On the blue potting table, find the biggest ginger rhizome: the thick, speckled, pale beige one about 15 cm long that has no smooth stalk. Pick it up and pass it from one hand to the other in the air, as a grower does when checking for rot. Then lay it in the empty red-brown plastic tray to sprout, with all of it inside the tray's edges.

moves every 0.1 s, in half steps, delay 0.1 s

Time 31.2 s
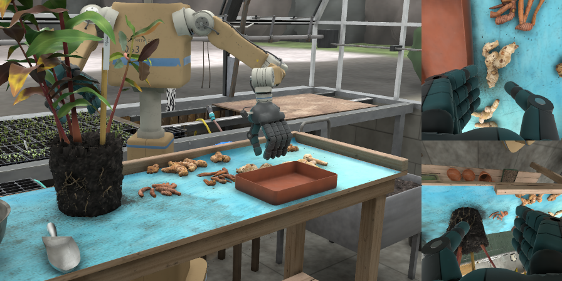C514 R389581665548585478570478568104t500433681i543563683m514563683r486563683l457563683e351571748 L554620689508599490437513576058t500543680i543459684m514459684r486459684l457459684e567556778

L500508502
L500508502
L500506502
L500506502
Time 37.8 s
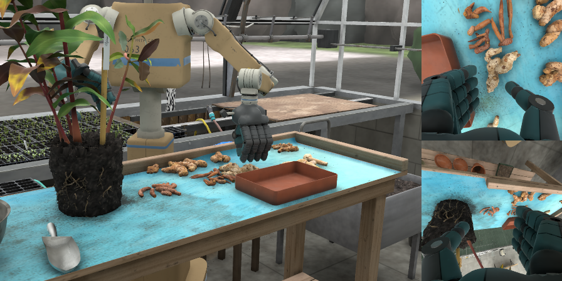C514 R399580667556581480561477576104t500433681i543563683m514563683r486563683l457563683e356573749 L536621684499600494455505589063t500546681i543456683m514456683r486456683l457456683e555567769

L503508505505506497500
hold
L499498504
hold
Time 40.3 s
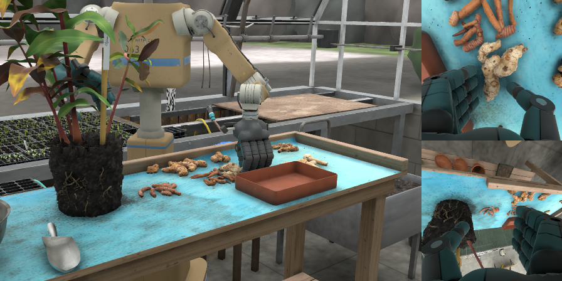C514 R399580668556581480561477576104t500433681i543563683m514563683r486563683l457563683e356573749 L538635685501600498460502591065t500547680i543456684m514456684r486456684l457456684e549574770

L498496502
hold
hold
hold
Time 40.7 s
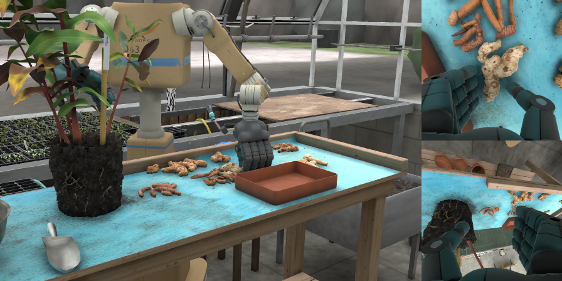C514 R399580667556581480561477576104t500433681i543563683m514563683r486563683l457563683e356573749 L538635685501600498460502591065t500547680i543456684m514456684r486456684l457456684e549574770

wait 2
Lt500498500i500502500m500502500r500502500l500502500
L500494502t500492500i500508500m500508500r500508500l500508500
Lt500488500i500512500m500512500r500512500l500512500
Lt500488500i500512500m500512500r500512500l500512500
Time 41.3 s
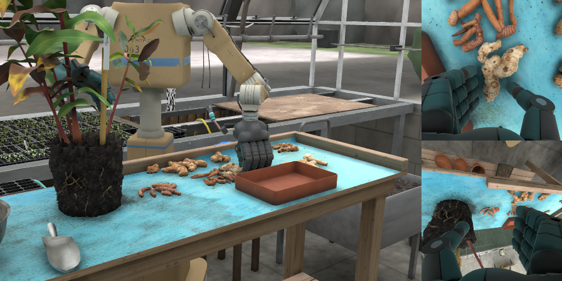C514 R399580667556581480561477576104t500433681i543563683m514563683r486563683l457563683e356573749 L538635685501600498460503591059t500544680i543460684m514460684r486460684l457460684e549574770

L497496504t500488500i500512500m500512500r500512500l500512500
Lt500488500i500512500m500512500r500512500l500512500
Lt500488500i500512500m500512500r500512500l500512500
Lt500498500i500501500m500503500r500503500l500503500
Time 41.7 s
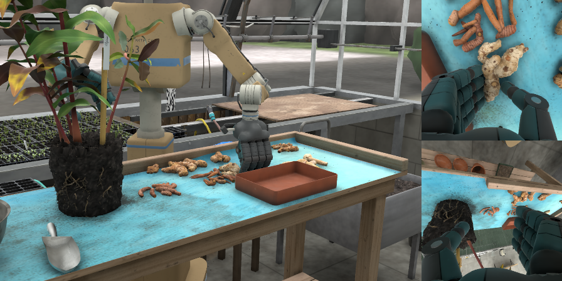C514 R399580667556581480561477576104t500433681i543563683m514563683r486563683l457563683e356573749 L538635685501600498460503591033t500533681i543473684m514473684r486473684l457473684e549574770

Lt500491497i500502498m500502498r500502498l500502498
Lt500483493i500504497m500505497r500504497l500505497
Lt500477492i500508497m500508497r500508497l500508497
Lt500479492
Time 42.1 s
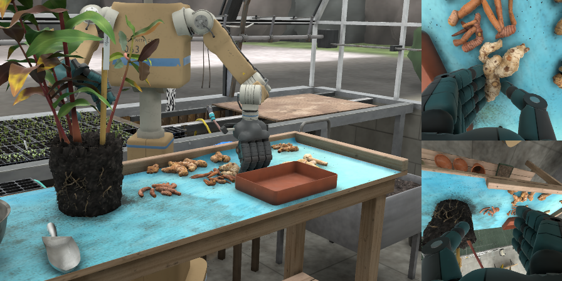C514 R399580667556581480561477576104t500433681i543563683m514563683r486563683l457563683e356573749 L538635685501600498460503591032t500531680i543473684m514473684r486473684l457473684e549574770

Li500510497m500510497r500510497l500510497
hold
hold
R499496504 L498484502
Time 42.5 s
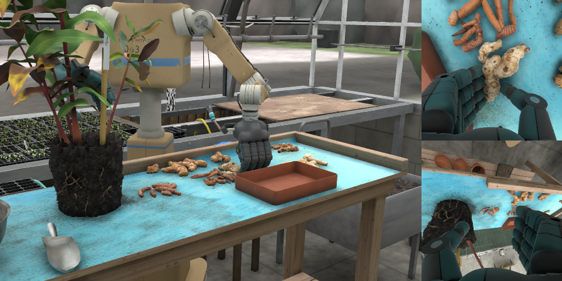C514 R399580667556581480561477576104t500433681i543563683m514563683r486563683l457563683e356573749 L538635685501600497460503591031t500530679i543473684m514473684r486473684l457473684e549574770

R503496505498498498500 L498472500
R507496505496496497500 L498454498
R509496506496496497500 L496440499
R513494504496494497500 L484432499497500504500
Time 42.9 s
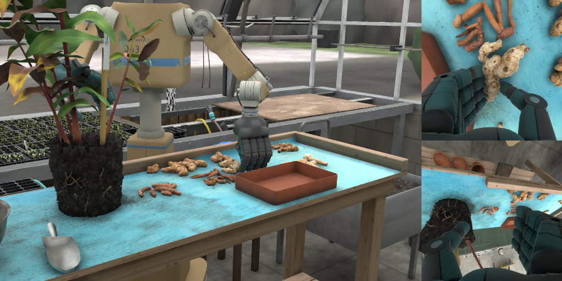C514 R400579668557580480559477577104t500433681i543563683m514563683r486563683l457563683e357574749 L537628685501600497460503591031t500530679i543473684m514473684r486473684l457473684e552570769

R515496505497494495500 L468436496497500506500
R515494507495494495500 L446448493498502510500
R515496507495494495500 L427462487496504511500
R515494507495494495500 L413474485496504513500
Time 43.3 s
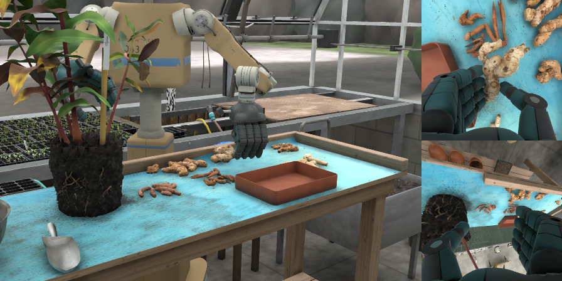C514 R404579668560577480555478581104t500433681i543563683m514563683r486563683l457563683e358575750 L529617683496600495460503592031t500530679i543473684m514473684r486473684l457473684e552569765

R515494507495494495500 L405478483493504517500
R515494507495492495500 L402480483493504519500
R517494507495492495500 L402480483493504517500
R517494507495494493500 L402480483493504517500
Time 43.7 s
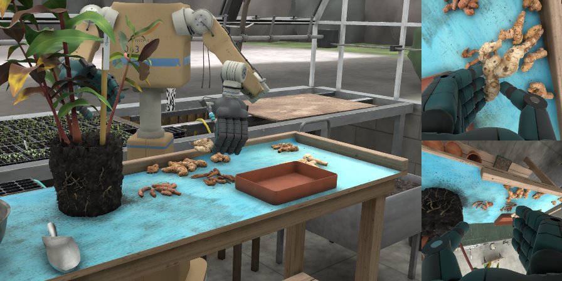C514 R407578669563575481551479584104t500433681i543563683m514563683r486563683l457563683e360576750 L511613680486599491462503593031t500530679i543473684m514473684r486473684l457473684e545574762

R517492507495494493500 L401478485493502519500
R515492507495494495500 L401478485493502519500
R515492507495494495500 L403478485493504519500
R515492507495494495500 L401476485493504519500
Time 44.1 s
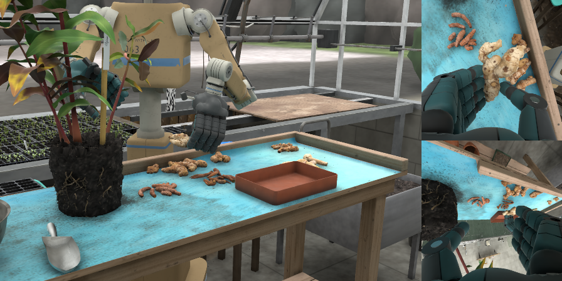C514 R412578670568571481545480587104t500433681i543563683m514563683r486563683l457563683e362577751 L487609675472595486464503593031t500530679i543473684m514473684r486473684l457473684e529582756

R517492507495494495500 L401476485493504519500
R517492507495494495500 L401476485493502519500
R515492509495494495500 L405478487493502517500
R513492508495494495500 L415478489493502515500
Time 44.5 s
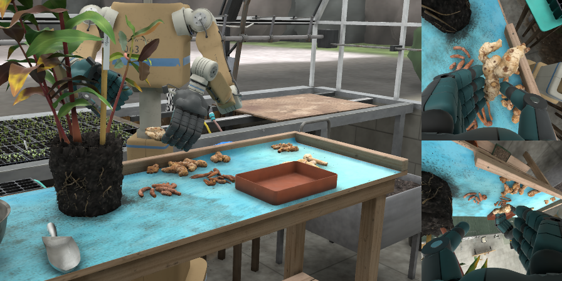C514 R416576670571568482540482590104t500433681i543563683m514563683r486563683l457563683e364578752 L466605671459589482466503594031t500530679i543473684m514473684r486473684l457473684e514586753

R511494506495496495500 L426478493494502513500
R507494505 L446482495494502511500
R505494505498498498500 L466488498497502508500
L486494502
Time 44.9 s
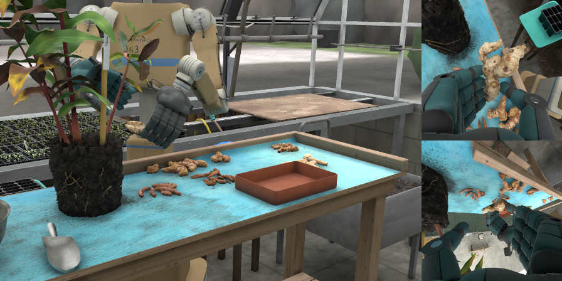C514 R418576671573566481538484591104t500433681i543563683m514563683r486563683l457563683e365578752 L452601669452585480467504594031t500530679i543473684m514473684r486473684l457473684e506587752

L495496503500500502500t500481495i500511497r500511497
hold
hold
R508508503500500502500t500502500i500497500m500497500r500497500l500497500
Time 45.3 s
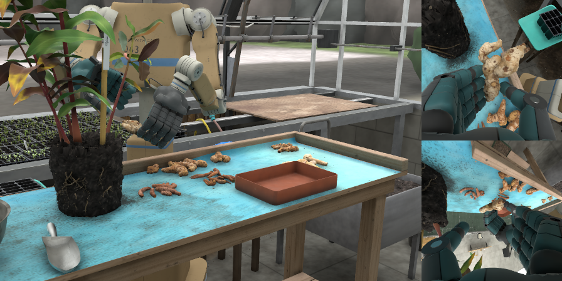C514 R419576671573565482537484591104t500433681i543563683m514563683r486563683l457563683e366578752 L450601669450584480468504595031t500530680i543474684m514474684r486473684l457474684e505587752

R516518503499502504500i500499500m500499500r500499500l500499500
R528530501t500509500i500496500m500496500r500496500l500496500 L500496502
R536534500499502504500t500501500i500499500m500499500r500499500l500499500
R537536496t500507500i500496500m500496500r500496500l500496500
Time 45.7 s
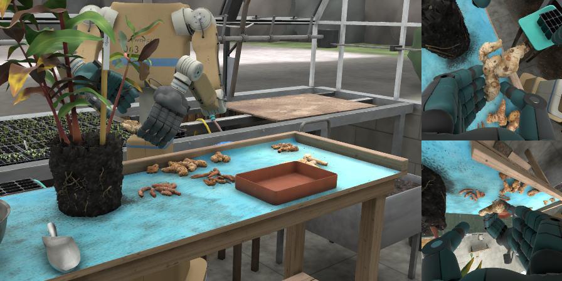C514 R423581671572567481538485591099t500437681i543561683m514561683r486561683l457561683e374580755 L450601669450584480468504595031t500530680i543474684m514474684r486474684l457474684e505587752

R536532494500502502500t500499500i500499500m500499500r500499500l500499500
R531530495
R527526497i500501500m500501500r500501500l500501500
R521518498
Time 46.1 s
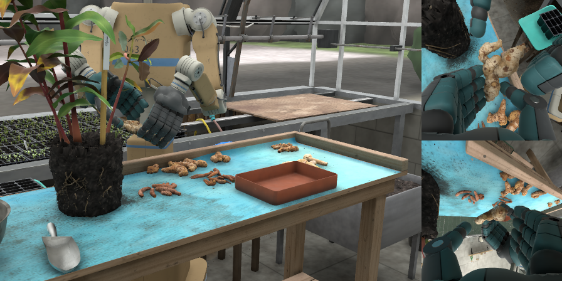C514 R431589669571568481539485591096t500438681i543560683m514560683r486560683l457560683e381581757 L451601669450584480468504595031t500530680i543474684m514474684r486474684l457474684e505587752

R514510500
R506502503
hold
hold
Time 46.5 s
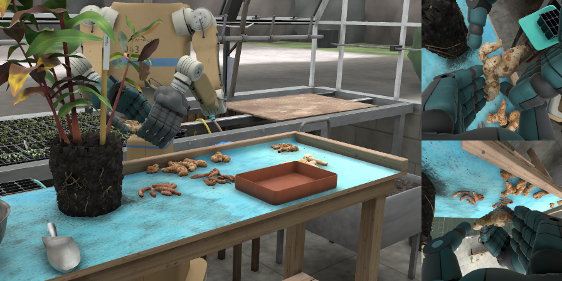C514 R434591669571568481539485591097t500437681i543560683m514560683r486560683l457560683e384581757 L451601669450584480468504595031t500530680i543474684m514474684r486474684l457474684e505587752

hold
Rt500502500i500497500m500497500r500497500l500497500
Rt500508500i500491500m500491500r500491500l500491500
Rt500511500i500488500m500488500r500488500l500488500
Rt500511500i500488500m500488500r500488500l500488500
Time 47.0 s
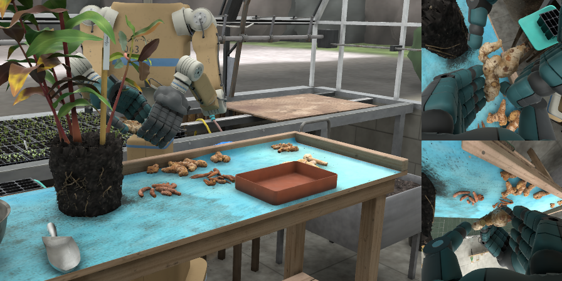C514 R434591669571568480539485591086t500442681i543553683m514553683r486553683l457553683e383581757 L451601669450584480468504595031t500530680i543474684m514474684r486474684l457474684e505587752

Rt500511500i500488500m500488500r500488500l500488500
Rt500501500i500488500m500488500r500488500l500488500
Rt500500499i500499500m500499500r500499500l500499500
Rt500509499i500499500m500500499r500499500l500499500
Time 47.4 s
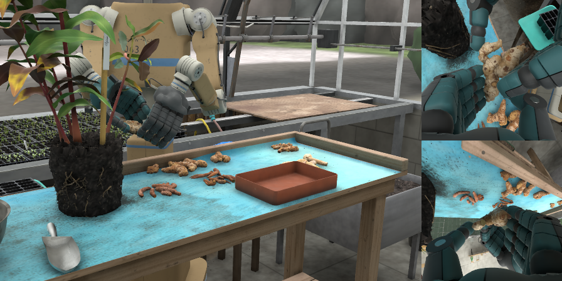C514 R434591669571568481539485591072t500445681i543543684m514543684r486543684l457543684e383581757 L451601669450584480468504595031t500531680i543474684m514474684r486474684l457474683e505587752

Rt500520497i500497499m500499499r500497499l500497499
Rt500525496i500493499m500494499r500493499l500493499
R499498504m500493499
Rt500522497i500489499m500489499r500489499l500489499
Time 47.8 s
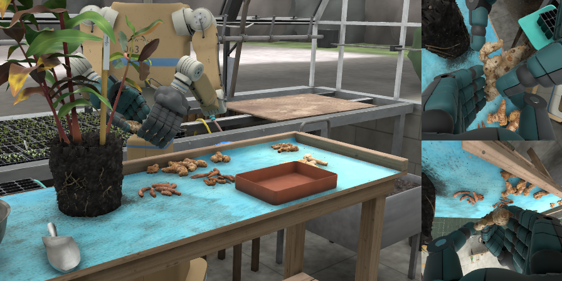C514 R434591668571568481539485591065t500452680i543544683m514544683r486544683l457544683e383581757 L451601669450584480468504595031t500532681i543475683m514475683r486474683l457475683e505588752

Rt500521496m500488498
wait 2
Lt500489497i500504499m500504499r500504499l500504499
Lt500499500i500499500m500499500r500499500l500499500
Lt500501500
